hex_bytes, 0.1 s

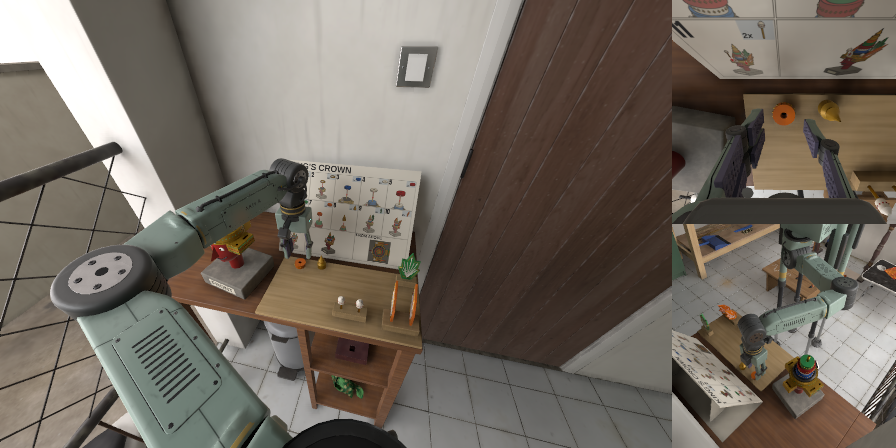R -111 497 508, 0 100 0, 98 0 -21, 49. Camera 568, 0 61 79, 100 0 0

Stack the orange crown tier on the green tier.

80C80480D800800800980
